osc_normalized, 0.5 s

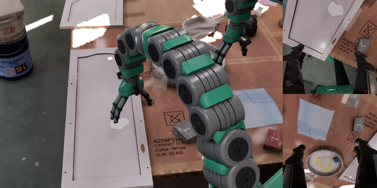R 537 -329 284, 0 0 -100, 15 99 0, 126, tips 0 -75 146, 12 74 147, -12 74 147. L 621 107 219, 0 0 -100, -15 -99 0, 126, tips 0 75 145, 12 -74 147, -12 -74 147. Camera -193 755 1196, 58 -49 -66, -65 -76 -1

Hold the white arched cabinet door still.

[0.005, 0.156, -0.129, 0.002, -0.020, 0.014, -0.70, 0.000, 0.075, 0.000, 0.000, -0.079, 0.001, 0.000, -0.079, 0.001, -0.007, 0.146, -0.133, 0.001, 0.001, -0.014, -0.69, 0.000, -0.083, 0.002, 0.000, 0.084, 0.002, 0.000, 0.084, 0.002]
